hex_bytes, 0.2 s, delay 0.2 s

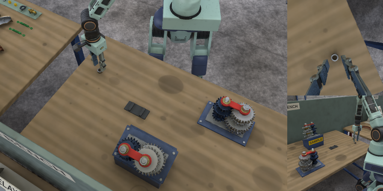R -215 1076 838, 0 100 0, -74 0 68, 40. Base. Camera 1131, 0 85 52, 100 0 0

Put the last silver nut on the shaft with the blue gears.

80C7FB8AD80280088DB68800800800
